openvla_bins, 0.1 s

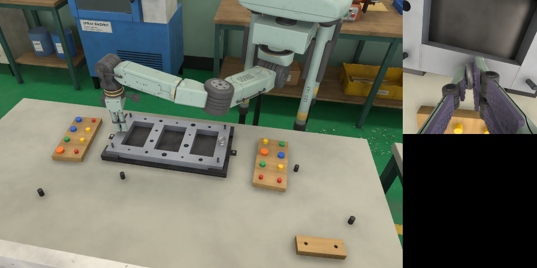R -300 -31 1165, -1 75 66, 3 66 -75, 7. Base. Camera 806, 1 -76 -66

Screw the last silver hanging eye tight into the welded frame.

128 128 128 128 126 127 3 128 128 128
